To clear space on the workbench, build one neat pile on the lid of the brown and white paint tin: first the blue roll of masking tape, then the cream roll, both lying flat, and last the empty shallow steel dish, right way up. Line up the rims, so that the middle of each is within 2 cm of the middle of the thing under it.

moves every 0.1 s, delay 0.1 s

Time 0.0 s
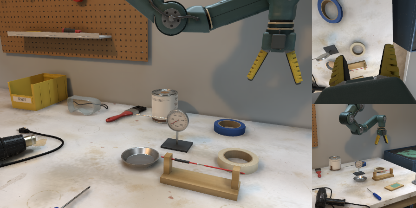C517 R584543441500600500592500460092e513501458

hold
R499502503501503500500
R497505508502508499500
R494510516504514498500
R491515523505521497460
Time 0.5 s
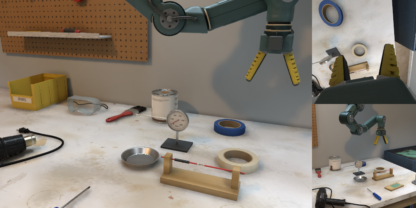C517 R583544444501600502588500452092e511501458

R489519527506525495460
R489522529506528494461
R489523530506529493500
R488524531506529492500
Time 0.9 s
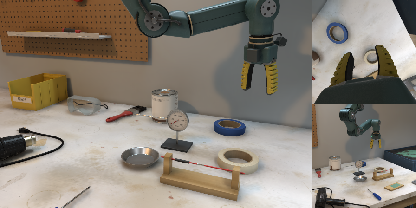C517 R579553456511599508563499422055e500502456

R488526531505530492500
R489528530504530491500
R489531530503529491500
R489534530502529491500
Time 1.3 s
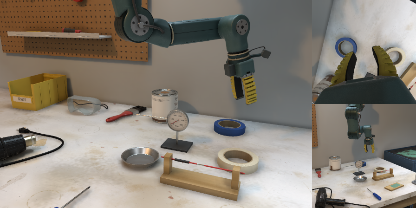C517 R573565469526596505523499403048e487505447

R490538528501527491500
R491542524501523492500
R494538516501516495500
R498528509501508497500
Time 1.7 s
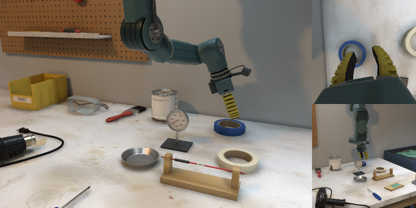C517 R569582480537593494486499401048e493509435

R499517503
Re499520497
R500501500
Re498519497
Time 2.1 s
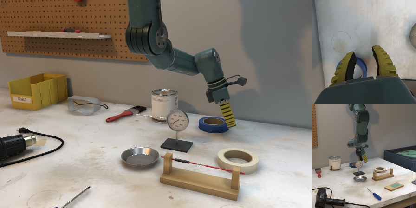C517 R569588482539592493481500402048e496512436

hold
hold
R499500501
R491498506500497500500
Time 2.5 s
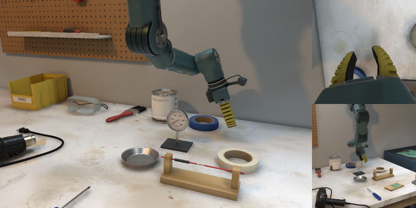C517 R569588482538592493481500402048e496512436

R480495512500493500500
R468494518500489500500
R461496522500486500500
R467502519500488501500
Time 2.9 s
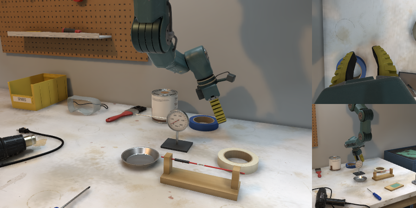C517 R558586488540592498494500400048e500510429

R479508513500492501500
R490507506
hold
hold
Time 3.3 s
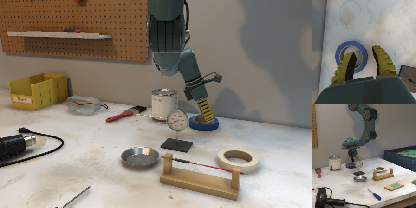C517 R550588492539592501504500400048e508509424

hold
R500510501
R500520501
R500523500
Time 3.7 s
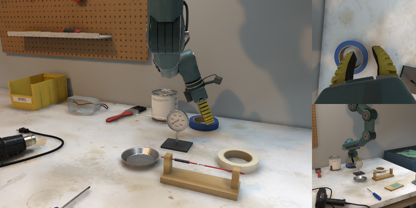C517 R550591493539592501503500400048e508510425

R500520499
R499512499
R499504500
hold
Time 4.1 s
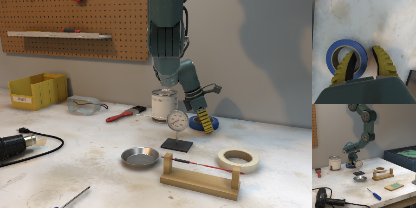C517 R550598492539592501503500400048e508513427

R500500500500500500460
R500500499500500500460
R500500500500500500460
R500500500500500500460
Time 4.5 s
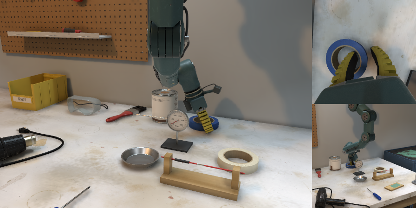C517 R550598492539592501503500400034e508513427

Re499510497
hold
hold
hold
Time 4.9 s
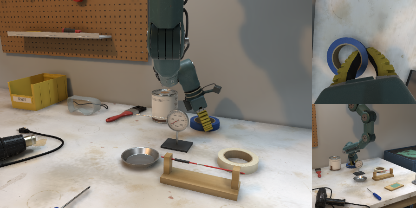C517 R550597493539592502504500400014e508514427

R500491500
R501479499
R503463500
R507451499
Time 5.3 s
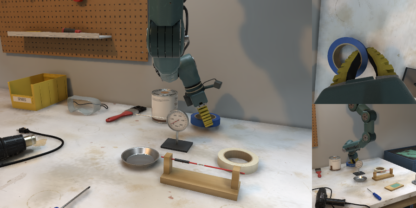C517 R550591492539592502504500400014e508512425

R515446496
R523448493
R532456490
R537466489
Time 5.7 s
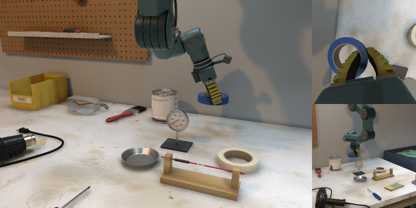C517 R558569490538592502504501400014e502507423

R532477490
R523484494
R512492496
hold
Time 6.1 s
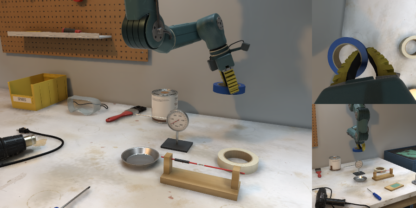C517 R570560486539592502503500400014e494508433

hold
hold
B500503500
B500512500
B500525500
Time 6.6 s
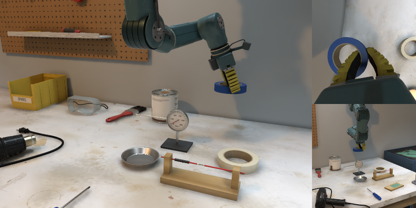C517 R570560486539592501503500400014e494508434

B499538500
B499548500
B500556500
B500561500
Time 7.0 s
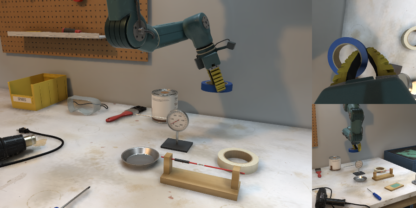C517 R556560492539592501503500400014e480508440

B499562500
B499561500
B500557500
B500550500
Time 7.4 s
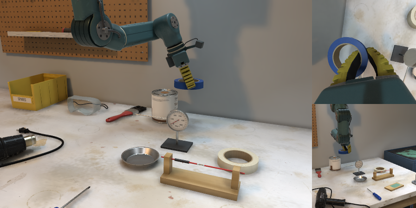C517 R531560503539592501503500400014e455508450

B499541500
B499530500
B500517500
hold
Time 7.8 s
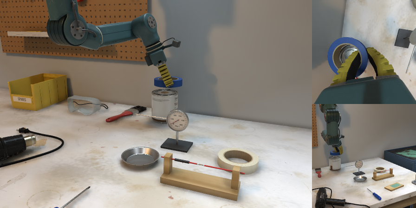C517 R514560510539592501503500400014e438508457

hold
R500508501501500500500 B500500500
R498517503502500500500
R497519503502500500500
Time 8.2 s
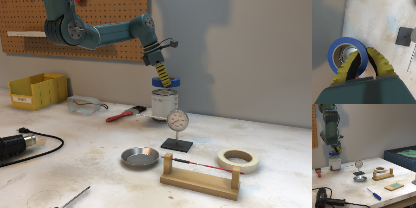C517 R513561511539592502503500400014e437508458

R499517501502500500500
R500510501
hold
hold
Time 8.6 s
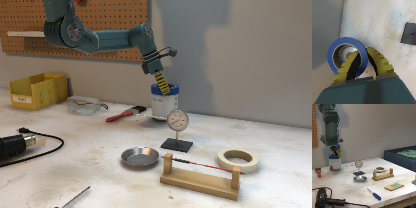C517 R512568512539592504503503400014e436509458

R499500500500500500538
hold
R500500500
hold
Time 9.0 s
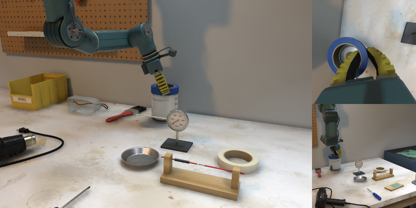C517 R512568512539592504503503400023e436509457

hold
hold
hold
hold
R500493500
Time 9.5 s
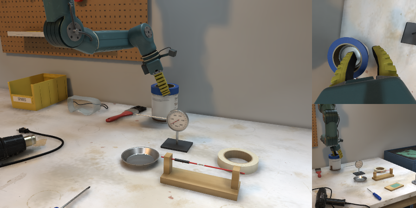C517 R512568512539592504503503400047e436509457

R500485500
R500477500
R500473500
R500476500
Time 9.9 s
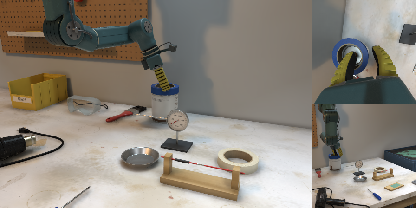C517 R512562512539592504503503400047e436508457

R500483500
R500491500
hold
hold
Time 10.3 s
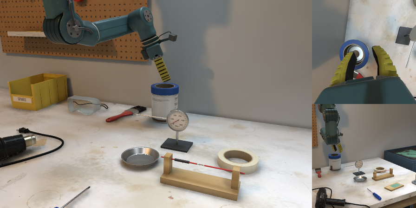C517 R512554512539592504503503400047e436507457

hold
B500505500
B500517500
B499530500
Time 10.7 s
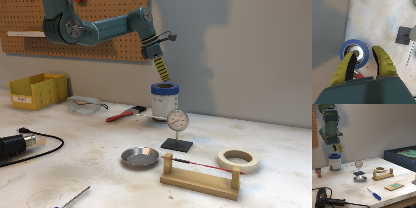C517 R511554512539592504503503400047e436507458

B499537500
B500532500
B500517500
hold
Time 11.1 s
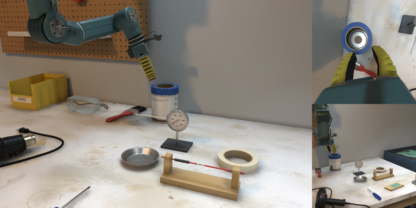C517 R497554518539592504503503400047e423507463

hold
hold
hold
hold
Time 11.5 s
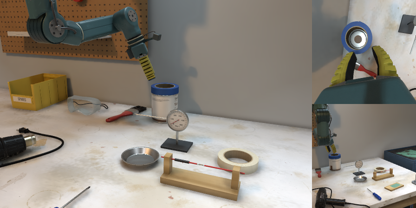C517 R498554518539592504503503400047e422507463

hold
R505496491500504500500
R511493481500508500500
R519494467500514500500
R525498455499519500500
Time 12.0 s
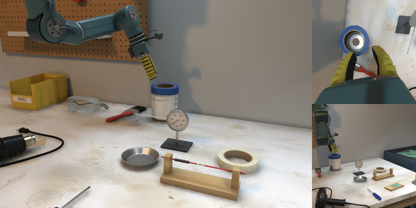C517 R500552514539592502498503400047e421507465

R529501447499522500500
R532502445499524500500
R533504443499524500500
R532505443498524500500
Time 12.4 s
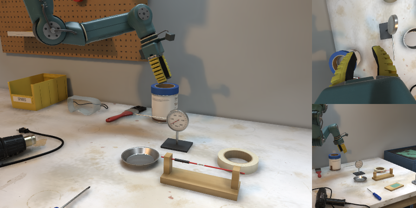C517 R512553492537592490467503406047e420510478

R531506443498525500500
R532507444498525500500
R532509444498524500500
R531512444499524500500
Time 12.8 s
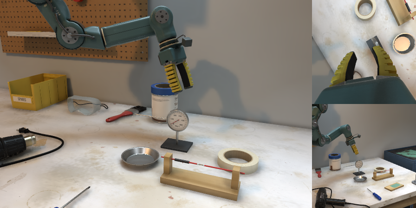C517 R526555468530592477435502424047e436514488

R531516445499523500500
R530521447498523500500
R529528451498522500500
R526535456499519499500
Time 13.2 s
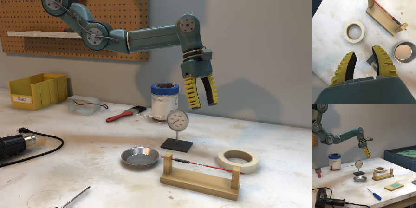C517 R539563444519592467413500451047e458514486

R520541465499515499500
R514545475499511500500
R508539487
R504527496500502499500
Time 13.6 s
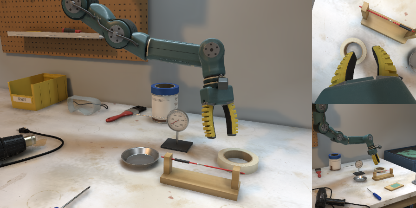C517 R548580428510592463404499473047e476512479

R501515501
R501505501
hold
hold
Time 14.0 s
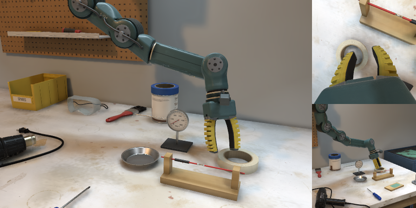C517 R549587426510592463403500475047e479512478

R501510500
R501520500
R500523501
R500520500
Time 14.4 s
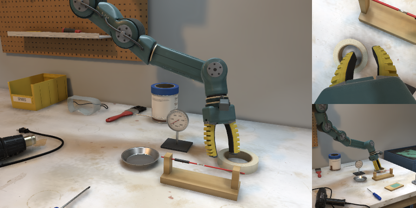C517 R549592426510592463403500474047e481512478

R500513500
R500504500
hold
R500500500500500500460
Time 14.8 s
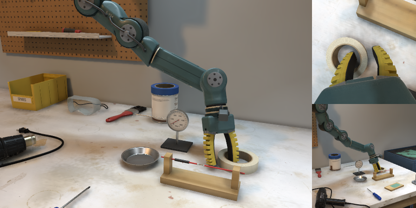C517 R549598426510592463403500474047e484511477

R500500500500500500460
R500499500500500500460
R500499500500500500467
R500500500
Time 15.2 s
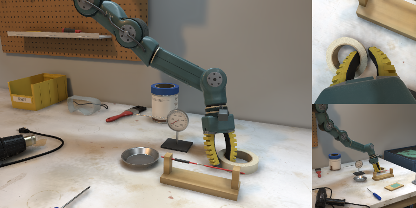C517 R549598427510592463403500474020e483512477

hold
hold
hold
R499490500
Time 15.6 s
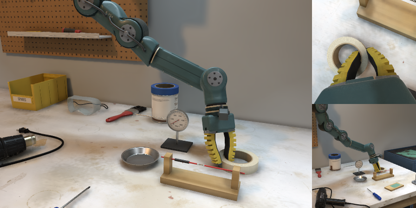C517 R549597427510592463403500474014e483511477

R499477501
R499460505500498499500
R495448511500496500500
R490445521500494500500
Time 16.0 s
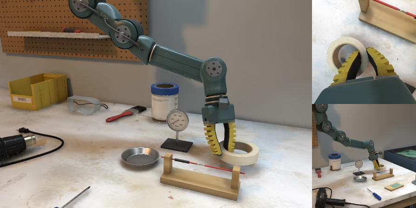C517 R549587427511592463404501473013e478513479

R486447530499492500500
R480455539499489501500
R477462546500486501500
R475472552501484501500
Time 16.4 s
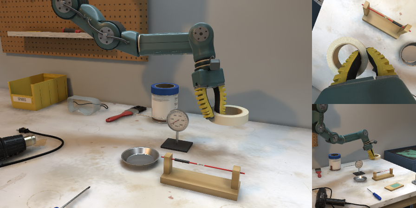C517 R543565440516592464408501461013e463514485

R474480556501483501500
R472487558500483501500
R471491558500483500500
R471494558501483500500
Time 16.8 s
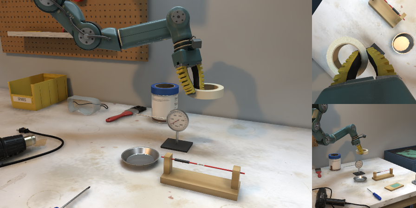C517 R531555464524592468420500440013e444514489

R472496559501482501500
R472498559501482501500
R471500559501482500500
R472504556501483500500
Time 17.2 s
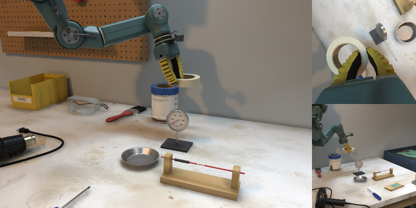C517 R518553489531592475439500421013e430513484

R475508551501484501500
R482512537501489501500
R489513522501493501500
R495509510
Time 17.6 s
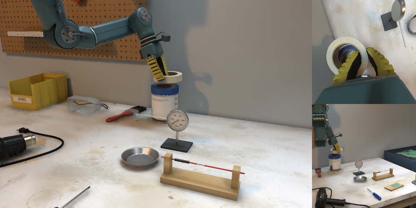C517 R508555510536592483457499410013e428512476

R499503504
R500501501
hold
R500501500
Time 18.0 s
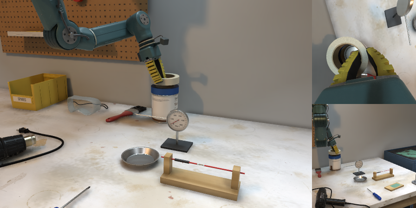C517 R507558512535592484460500408013e428513476

R500507501499500500500
R499512502
R499509502499500500500
R500503500
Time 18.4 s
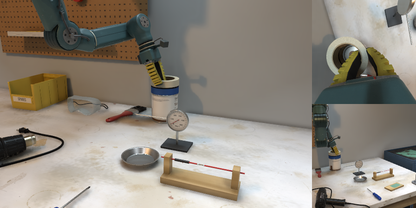C517 R507561513535592483460499409013e429513476

hold
hold
R500501500500500500540
hold
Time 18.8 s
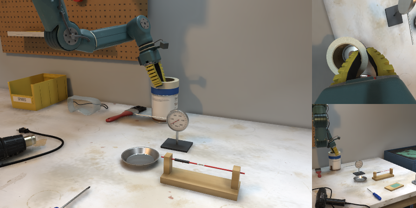C517 R507561513535592483460498408013e429514476

R500500500
hold
hold
hold
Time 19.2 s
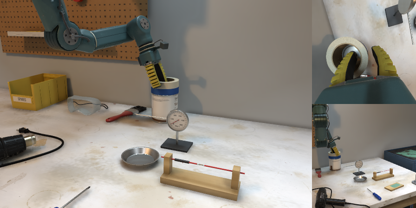C517 R506562513535592483460498409048e429514476

hold
hold
R500488500
R500477499
R499474496500500501500
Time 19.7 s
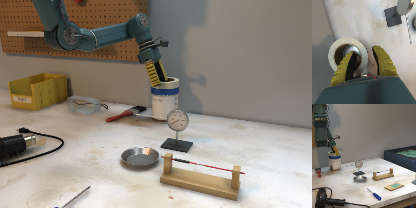C517 R506558513535592483460498408048e429513476

R497477490
R495486475502500503500
R491499457504500505480
R487509446504500506500
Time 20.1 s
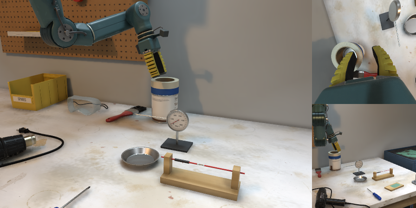C517 R505550505532594485460499408048e426511475

R485515441504500506500
R486519439504500506500
R486521440504500506500
R486522440504500506500
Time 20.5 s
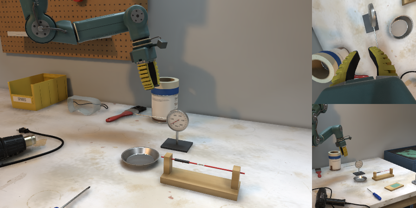C517 R499557479523597492460502408029e412508480

R486523440504500506500
R487524440504500506500
R487526440503500506500
R487528441503500506500
